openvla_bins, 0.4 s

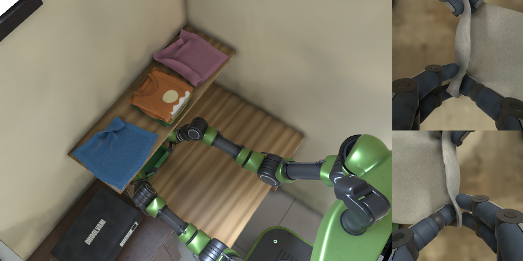R -216 18 1695, -100 -3 6, -4 -44 -90, 0, tips 0 -9 146, 12 6 148, -12 8 148. L -275 94 1661, -38 -83 42, 4 44 90, 0, tips 0 6 145, 12 -7 147, -12 -6 147. Base. Camera 2493, -4 -44 -90

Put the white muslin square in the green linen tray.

112 123 144 125 130 127 0 128 128 128 128 128 128 128 128 128 112 123 144 128 130 128 0 128 128 128 128 128 128 128 128 128 128 128 128
